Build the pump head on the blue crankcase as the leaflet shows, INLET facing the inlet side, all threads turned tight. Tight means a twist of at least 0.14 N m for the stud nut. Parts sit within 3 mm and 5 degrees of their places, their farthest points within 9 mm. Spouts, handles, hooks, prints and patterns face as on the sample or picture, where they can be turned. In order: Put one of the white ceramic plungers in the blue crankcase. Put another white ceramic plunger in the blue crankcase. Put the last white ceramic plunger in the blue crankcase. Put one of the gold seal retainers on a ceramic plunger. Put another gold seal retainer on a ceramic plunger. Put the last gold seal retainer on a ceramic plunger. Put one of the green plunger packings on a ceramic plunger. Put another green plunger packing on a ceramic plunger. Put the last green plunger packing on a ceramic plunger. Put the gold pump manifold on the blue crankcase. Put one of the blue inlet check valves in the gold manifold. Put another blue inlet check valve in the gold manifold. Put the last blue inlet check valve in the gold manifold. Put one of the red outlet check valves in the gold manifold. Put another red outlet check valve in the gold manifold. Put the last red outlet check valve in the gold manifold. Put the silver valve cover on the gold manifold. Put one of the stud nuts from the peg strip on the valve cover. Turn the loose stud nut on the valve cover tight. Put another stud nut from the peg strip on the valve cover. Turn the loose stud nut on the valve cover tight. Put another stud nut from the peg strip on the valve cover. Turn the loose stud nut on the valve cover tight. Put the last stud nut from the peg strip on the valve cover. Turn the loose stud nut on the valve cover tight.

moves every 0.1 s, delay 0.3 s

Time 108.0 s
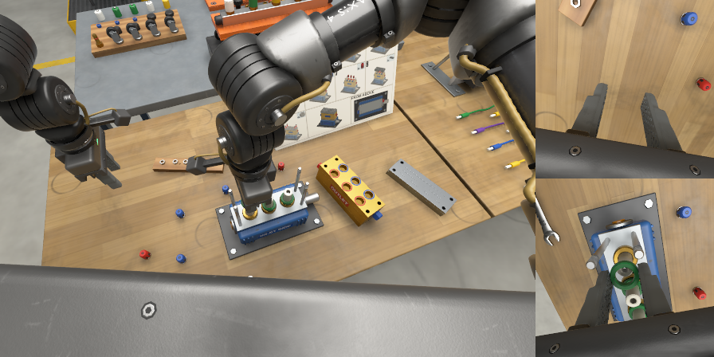C560 R488619301493600497466500594030e546525322 L413621317500600500535500406038e362528296 E503560

R500502500
R500504500
R500505499499500501500
R500506499
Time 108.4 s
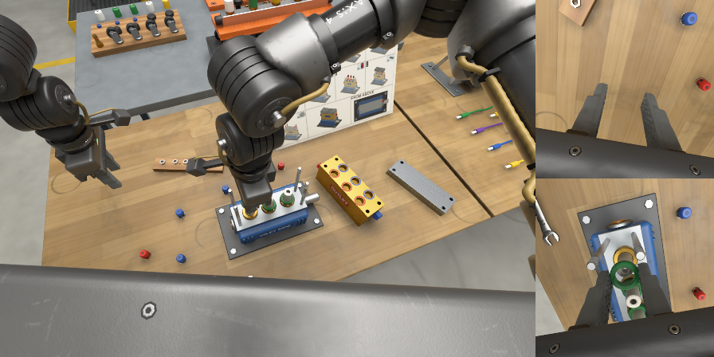C560 R488619301493600498466499594030e546524322 L413621317500600500535500406038e362528297 E503560

R501506500
R501506500
R500506500
R499506500
